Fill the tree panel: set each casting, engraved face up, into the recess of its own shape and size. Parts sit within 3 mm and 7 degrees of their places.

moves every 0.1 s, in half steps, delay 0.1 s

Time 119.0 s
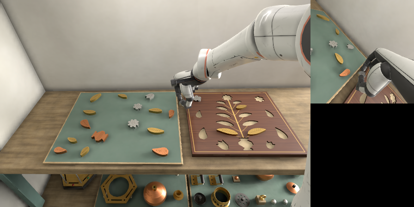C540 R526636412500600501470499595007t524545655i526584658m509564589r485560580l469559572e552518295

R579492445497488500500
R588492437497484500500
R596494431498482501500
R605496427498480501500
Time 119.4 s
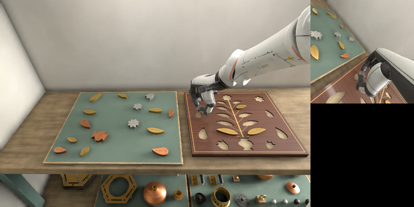C540 R544635399500600501459499591007t524545655i526584658m509564589r485560580l469559572e557514284

R605500427497478500500
R605502427496478501500
R604504425494476499500
R605504427496474498500
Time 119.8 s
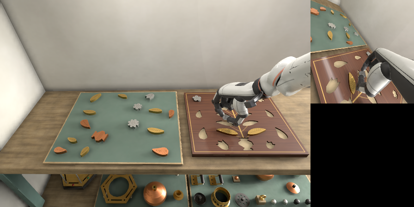C540 R567635383499600501445498583007t524545655i526584658m509564589r485560580l469559572e561513278

R599506429496474498500
R593508434494474499500
R580510443494476499500
R569512452494480499500
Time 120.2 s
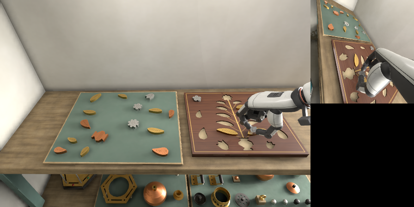C540 R587637369500600502430499571007t524545655i526584658m509564589r485560580l469559572e567514279

R554514461494484499500
R541514471496488498500
R528514481496492498500
R516514488496494498500
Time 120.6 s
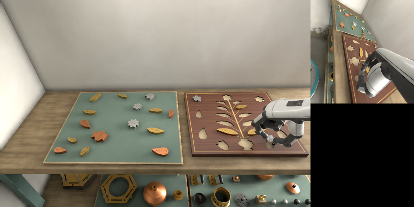C540 R596640362500600500424500565007t524545655i526584658m509564589r485560580l469559572e571515281

R508508494t502513494m500500499r500501499
R503502498
hold
hold
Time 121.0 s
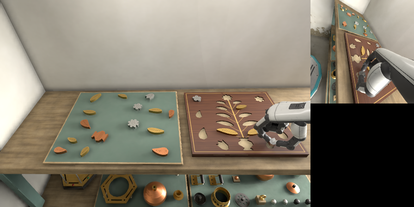C540 R597641362501600499423501564007t525545655i526584658m509564589r486561579l469559572e573515282

hold
hold
hold
R497498500
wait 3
